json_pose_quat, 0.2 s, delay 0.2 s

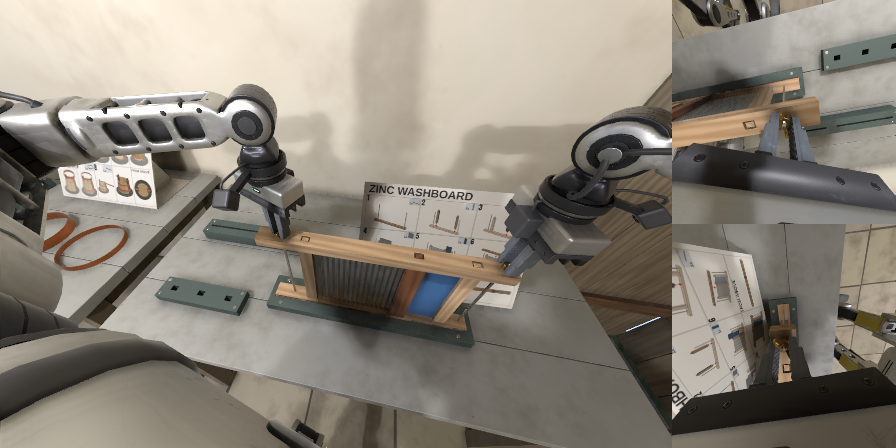R 436 -145 272, 0 0 -100, -94 -34 0, 15. L 346 255 272, 0 0 -100, 20 98 0, 15. Base. Head 24 45. Camera 115 33 583, 65 29 -70, 41 -91 0
{"right": {"position": [0.436, -0.145, 0.272], "rotation": [0.001, 0.820, -0.572, 0.000], "gripper": 0.015}, "left": {"position": [0.346, 0.255, 0.272], "rotation": [0.000, -0.098, -0.995, 0.000], "gripper": 0.015}, "base": [0.000, 0.000, 0.000], "head": [0.419, 0.779]}

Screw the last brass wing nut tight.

{"right": {"rotation": [0.000, 0.617, -0.787, -0.001], "gripper": 0.049}, "left": {"position": [0.345, 0.254, 0.272], "rotation": [-0.001, -0.387, -0.922, -0.001], "gripper": 0.049}}
